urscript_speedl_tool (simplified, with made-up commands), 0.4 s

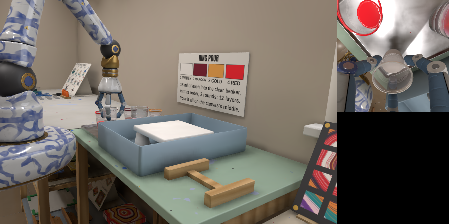R -220 206 993, -1 100 0, 90 1 -44, 46, tips 0 -31 147, 27 16 146, -26 15 146. Base. Camera 290, 1 18 98, 100 -4 0

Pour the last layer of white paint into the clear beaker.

speedl(in_tool([0.081, 0.002, -0.133, 0.41, 0.11, 0.26]), a=5)
rq_move(199)
set_thumb([0.000, 0.000, 0.000])
set_index([0.000, 0.000, 0.000])
set_middle([0.000, 0.000, 0.000])
set_base([0.000, 0.000, 0.000])
